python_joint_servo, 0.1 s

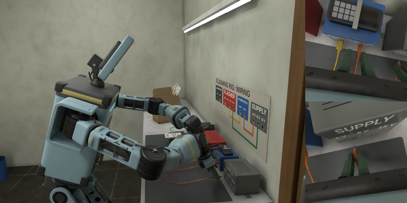R joints 88 27 -79 79 -132 70 55, 642 -150 44, 45 1 -89, 1 -100 -1, 11. L joints 100 3 -92 61 -124 69 66, 656 -4 82, 48 1 -88, 1 -100 -1, 23. Torso joints 456. Base. Camera 349 -1084 647, 1 97 -23, 100 -2 -6
right.servo_j([1.532, 0.463, -1.382, 1.384, -2.296, 1.218, 0.967])
right.gripper.move(0.011)
left.servo_j([1.739, 0.051, -1.609, 1.067, -2.172, 1.211, 1.150])
left.gripper.move(0.023)
torso.move(0.456)
base.move(0.000, 0.000, 0.000)

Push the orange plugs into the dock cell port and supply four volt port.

right.servo_j([1.536, 0.429, -1.388, 1.381, -2.321, 1.233, 0.996])
right.gripper.move(0.000)
left.servo_j([1.789, 0.144, -1.624, 1.217, -2.139, 1.251, 1.192])
torso.move(0.455)
